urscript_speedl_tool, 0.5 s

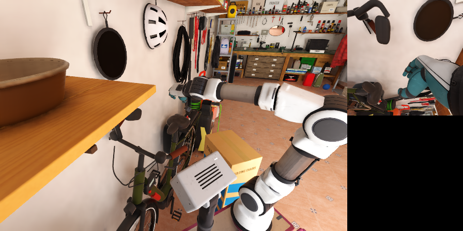R 27 337 789, 15 70 70, -84 -28 46, 40, tips 16 21 124, 21 74 125, 4 78 125, -12 77 122. Camera 1666, 0 48 88, 100 1 0

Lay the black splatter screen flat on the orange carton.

speedl(in_tool([0.049, 0.138, -0.111, -0.33, -0.83, -0.46]), a=5)
rq_move(138)
set_thumb([-0.002, -0.028, 0.004])
set_index([0.000, 0.014, 0.002])
set_middle([0.000, 0.002, 0.002])
set_ring([0.000, 0.000, 0.000])
